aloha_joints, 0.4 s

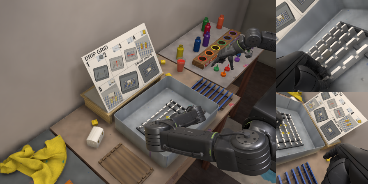R joints -8 76 7 123 78 -60 0, 433 -330 240, 0 0 -100, 86 51 0, 60, tips 13 -11 103, 13 88 104, 5 36 64, -9 33 56, -18 33 52. L joints 64 14 -111 97 22 -76 107, 448 -19 24, -1 0 -100, -100 -3 1, 2, tips 13 -32 105, 20 -46 106, 5 -47 105, -8 -36 47, -18 -35 42. Torso joints 803. Base. Camera 14 691 1060, 50 -51 -70, -71 -70 0
[1.122, 0.248, -1.933, 1.691, 0.381, -1.321, 1.866, 0.02, 0.013, -0.032, 0.105, 0.020, -0.046, 0.106, 0.005, -0.047, 0.105, -0.008, -0.036, 0.047, -0.018, -0.035, 0.042, -0.131, 1.326, 0.125, 2.140, 1.366, -1.049, -0.008, 0.74, 0.013, -0.011, 0.103, 0.013, 0.088, 0.104, 0.005, 0.036, 0.064, -0.009, 0.033, 0.056, -0.018, 0.033, 0.052, 0.803, 0.000, 0.000, 0.000]

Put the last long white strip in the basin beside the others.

[1.123, 0.248, -1.932, 1.695, 0.383, -1.324, 1.865, 0.06, 0.013, -0.030, 0.105, 0.020, -0.048, 0.106, 0.005, -0.048, 0.105, -0.008, -0.035, 0.047, -0.018, -0.035, 0.043, -0.388, 1.178, 0.276, 2.227, 1.110, -1.042, 0.141, 0.49, 0.013, 0.003, 0.105, 0.013, 0.073, 0.105, 0.005, 0.036, 0.062, -0.009, 0.033, 0.056, -0.018, 0.033, 0.050, 0.803, 0.000, 0.000, 0.000]
